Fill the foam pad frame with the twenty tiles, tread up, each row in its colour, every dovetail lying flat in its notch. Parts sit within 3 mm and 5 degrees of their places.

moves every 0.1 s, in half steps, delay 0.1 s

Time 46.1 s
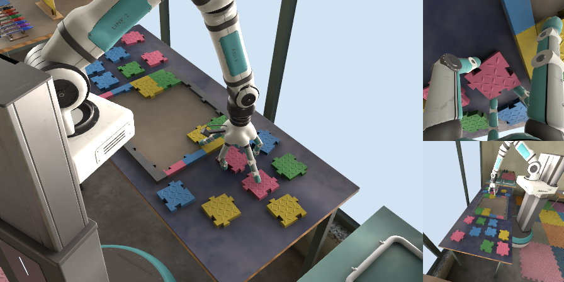C544 R526731466500600500567500574086t500449646i608465633m530542647r470541647l390464632e482574443

R495464497500498500500t500503500
R488456500500494500500
R467456509502484501500
R443464521502470501500
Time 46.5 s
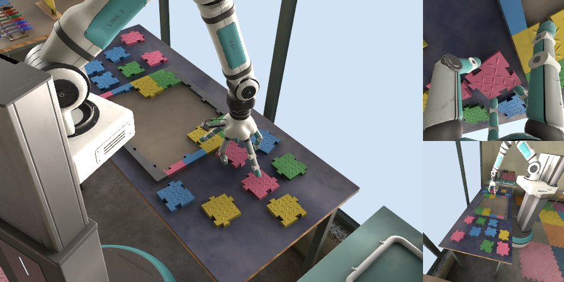C544 R525724466500600499566500575085t500450647i604466637m530541647r470541647l391464633e477569441

R411478533500456500500
R388492541500444500500m498498500r501497500
R376498543502438501500
R371500543501434503500
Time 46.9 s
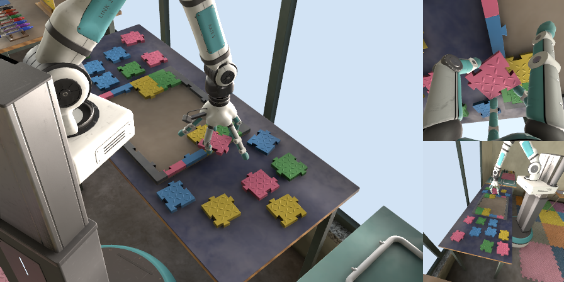C544 R507719474501600500540500592084t500450647i604466637m530541647r471541647l391464633e466562445

R368500544501434503500
R368502544502434501500
R369506542502434501500
R369512542502436501500
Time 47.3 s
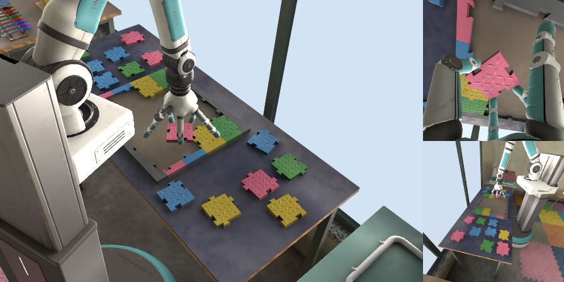C544 R480719484500600500492500600083t500450647i604466637m529540647r470540647l391464633e453558453

R373518540501440503500t500503499r502498499
R383520534499444502500
R410520526500456500500
R438518516502470501500
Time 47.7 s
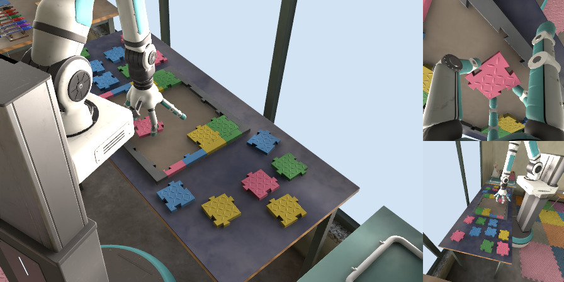C544 R453722492500600500449500586083t500451646i604466637m529540647r471540647l391464633e439558463

R468516508502484501500
R487512502500494500500
R498510499
R499508497500500500500
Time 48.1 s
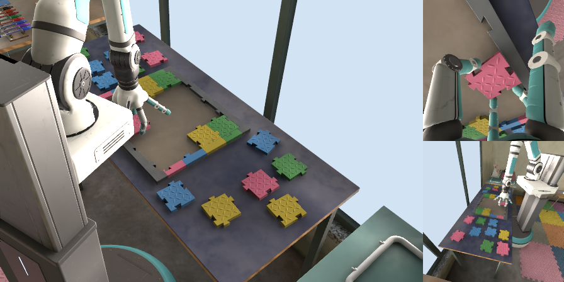C544 R444725495500600500436500577082t500451646i604466637m529540647r471540646l391464633e435561468

R500506496
R501504498
Rt500502500r500497500
hold
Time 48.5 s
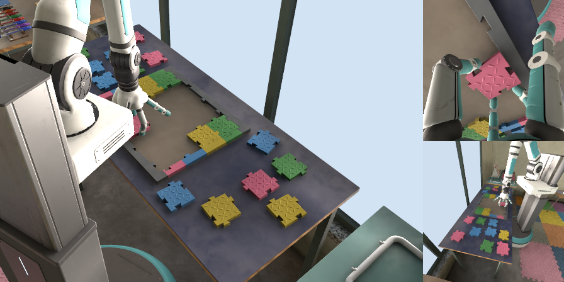C544 R444726495500600500436500577082t500451646i604466637m529540647r471540646l391464633e435562469

hold
R502502496500502500500
R504502497
R504502497500502500500
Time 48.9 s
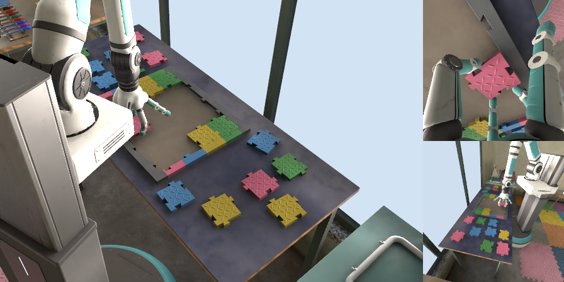C544 R445726495499600500437500577082t500451646i604466637m528540647r471539647l391464633e435562469

R502504496498502499500
R499508497
R499508497
R499506497
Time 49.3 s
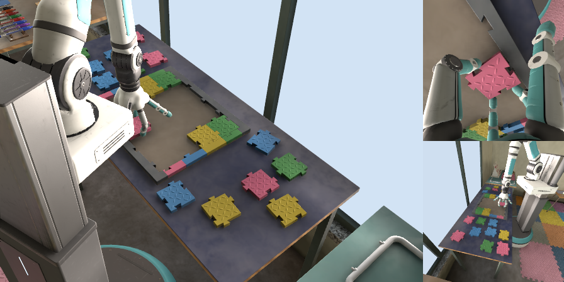C544 R445727495499600499438500578082t500451646i604466637m528540647r471539647l391464633e436562470

R500504496m499498500r502498500
hold
hold
R499502497
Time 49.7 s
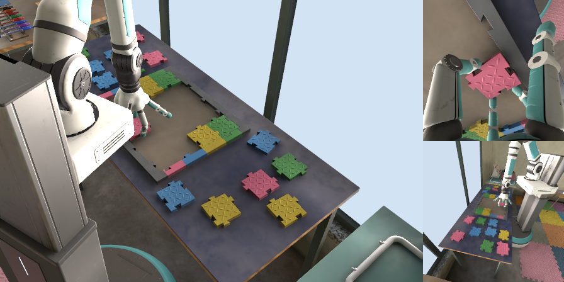C544 R445727495499600499438500578081t500452646i604466637m528539647r471539647l391464633e436563471

hold
Rm500500499r501499500
Ri505499496
Rt500501500l499500499
Rt500502500
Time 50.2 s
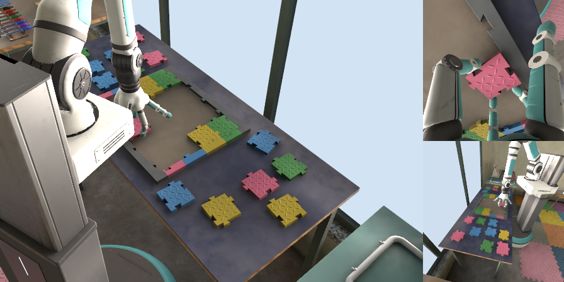C544 R445728495499600499438500578081t500452646i605466636m528539646r471540647l391464633e436563471

Rm499499500
R499506497l499500499
R499510497r501498500
R499512497
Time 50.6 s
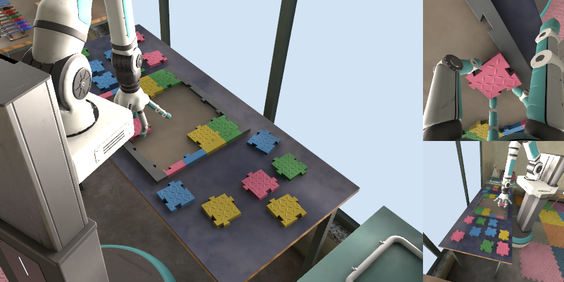C544 R445728495499600499438500578081t500452646i607465634m528539646r471540647l393465634e436563471

R499512497i501499499m500499500l498499499
Rt500501500i501500500m501500500r500499500l499500499
R500506496t500499500r499501500
Rm501501500l501500501
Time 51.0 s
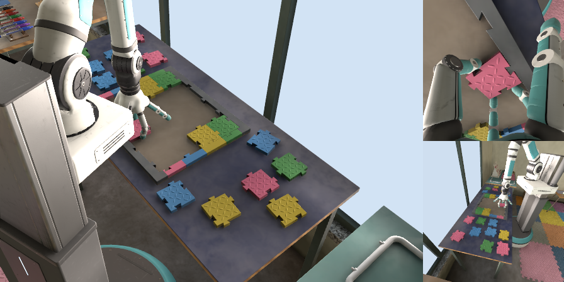C544 R445730495499600499438500578081t500451647i607465634m528539646r472539647l393465634e436565473

Rt500499500i499500501m501502500r499501500l500500501
R499500497t500498500i500499500r499501500
R499498497t500496500i500500501m502503500r497503500
R499492497t500494500i501500499m504505500r496505500l498499498
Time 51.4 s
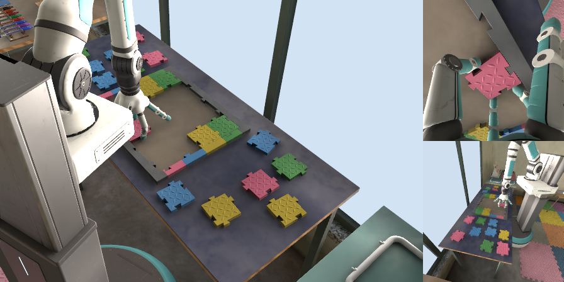C544 R445730495499600499438500578084t500449647i608465634m529540646r471541647l393466635e437565473

R502482496t500499500i503499497m501501500r499501500l496499496
R506470494501502498500t500497500i505498496m502503500r498502499l495498496
R515462490501506498500t500497500m502503500r498502499
R542464482500514500500i502499498r498503500
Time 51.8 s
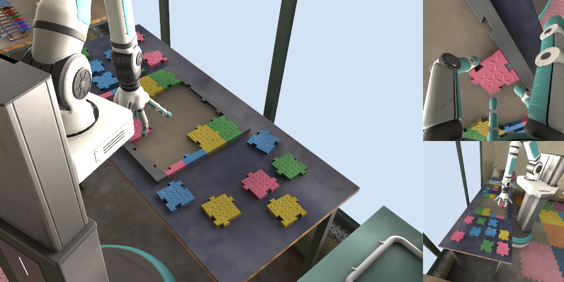C544 R446725495500600500439500579092t500445647i611464631m531544646r468544647l392465633e436562469

R571470471500524500500i501500499l497499497
R598482458500534500500i502499498
R616494447500540500500i503499497
R623500442500542500500
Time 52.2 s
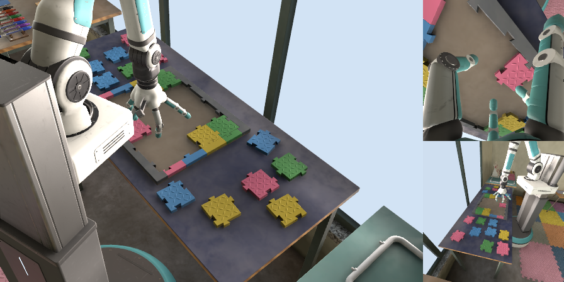C544 R462719488499600500456500590098t500443646i611464631m533546646r466546647l388464630e442557459

R623502438498544499500l499500499
R622502437498544499500
R619502433500544500500
R616500431501546498500
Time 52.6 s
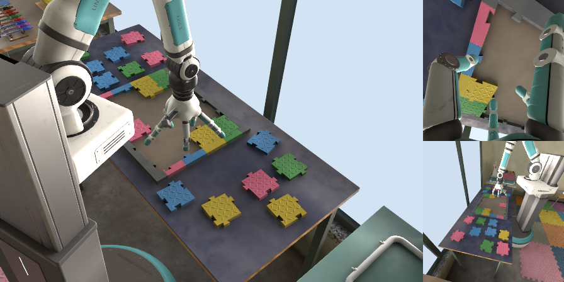C544 R488719476499600499486500599098t500443646i611464630m533546646r466546647l387464629e457558450

R614500430499546497500
R610502428498544499500
R607502426500544500500
R603502424501544498500
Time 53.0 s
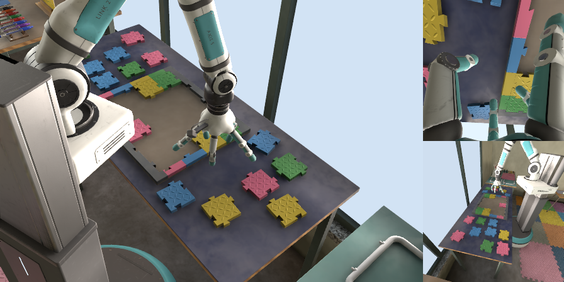C544 R512719461499600500520500598098t500443646i611464631m533546646r466546647l387464629e468561439

R602502423499544497500
R596502421498544499500
R593502419500544500500
R591506418500544500500
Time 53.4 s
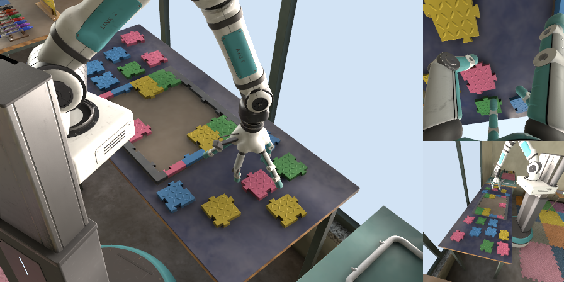C544 R534719445499600500551500586098t500443647i611464631m533546646r466546647l387464629e478566429

R587512418500544500500
R579516418499542497500
R569518424499538497500
R551518441500528500500
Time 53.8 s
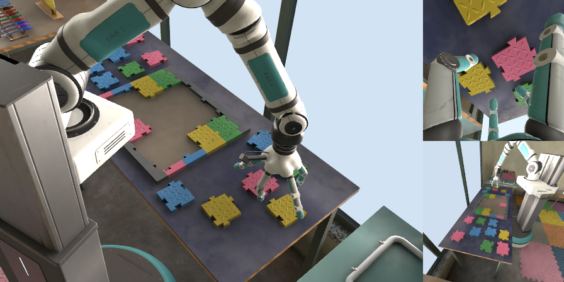C544 R552722428500600500576500565098t500443647i611464631m533546646r466546647l387464629e487574420

R532518458500518500500
R515512476499510497500
R505508491
R499506497
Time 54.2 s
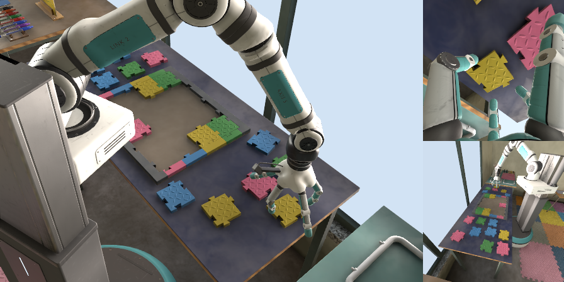C544 R559725420500600500583500555098t500443646i611464631m533546646r466546647l387464629e492580415

R496508498500500500500
hold
hold
hold
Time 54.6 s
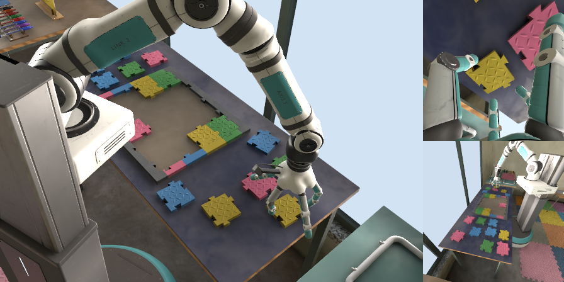C544 R559726420500600500583500555098t500443647i611464631m533546646r466546647l387464629e492581415

R496508498
R496516498502502501500
R497522496
R497524496t500502500m499498501r501499500
R496520498t500505500m497496501r503496500
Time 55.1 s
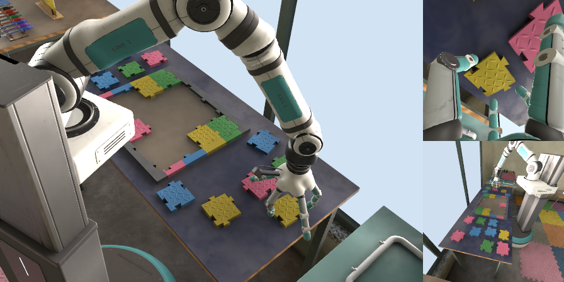C544 R559729420500600500584500554098t500443646i611464631m533546646r466546647l387464629e493583415

R498512499
R498506499t500505500m497496500r503496500
Rt500505500m498496500r503496500
Rt500502500i501500499m499498500r501498500l501500501
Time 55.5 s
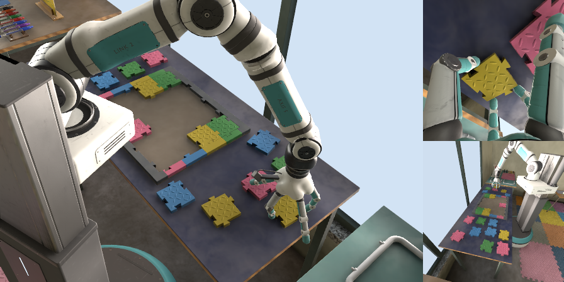C544 R559732420500600500584500554089t500448647i611464631m530542647r469543647l387464629e495585415

Rt500502500i499500500l503501503
Ri499501501l505501504
R496498498t500503499i499500501m498497499r501498499l505502504
R496490498l504501503
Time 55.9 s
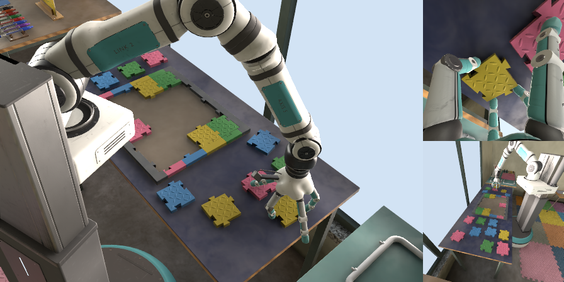C544 R559732420500600500584500554086t500449647i608465634m530541647r470542647l391465632e495585415

R496478498
R496464500
R491456504
R476456523500498500500t500502500m499499500r501499500l501500501
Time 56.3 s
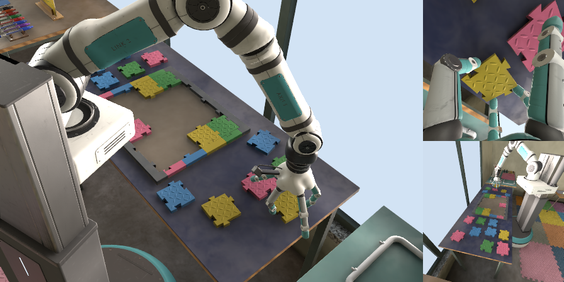C544 R559726421500600500584500554085t500450646i609464633m529540646r470541646l393465634e493582415

R460464544
R440478567500496500500
R426492585
R416498595502496501500
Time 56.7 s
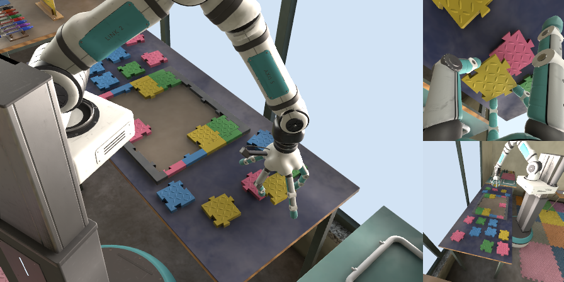C544 R549719432500600499583500556084t500450646i609464633m529541646r470541646l394465635e486573420

R415500597502496501500
R415500597502496501500
R414498599502496501500
R414498599502496501500t500502500m499498500r501499500
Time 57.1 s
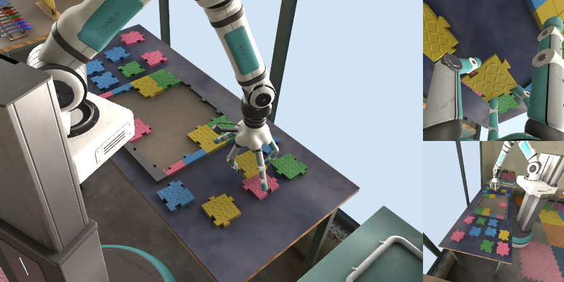C544 R531719454500600499581500558084t500450646i609464633m529541646r470541646l394465635e478567432

R415500597502496501500
R416500598502496501500
R416502598502496501500m499498500
R415506597502496501500
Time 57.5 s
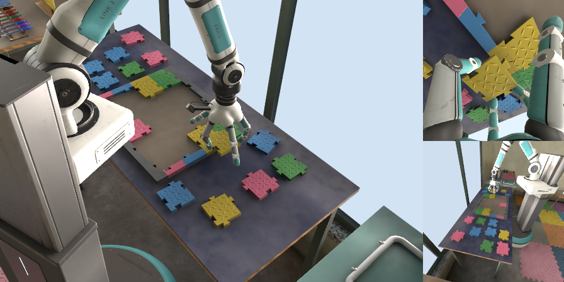C544 R513719475500600499580500560083t500451646i609464633m529540647r471541646l394465635e470564444

R416512598502496501500
R419516593502496501500
R429518584504496502500
R444520565
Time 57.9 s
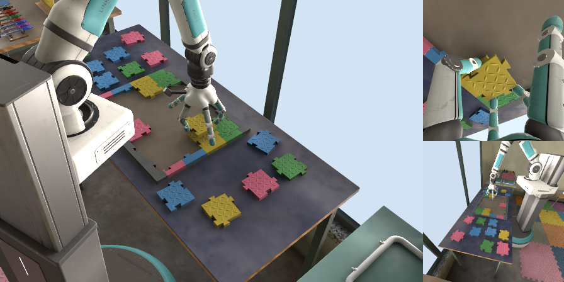C544 R496721496501600499578500563083t500451646i609464633m529540647r471541646l394465635e461564457

R462518543502498501500
R481514522
R493510508
R500510500
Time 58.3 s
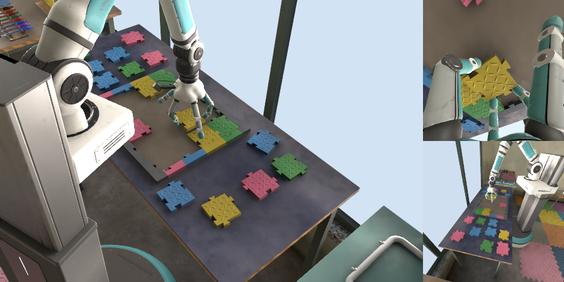C544 R488725505500600500577500564083t500451646i609464633m529540647r471541646l394465635e457567464

R502508496t500502500m499498500r501498500
R500506496
hold
Rm499497499
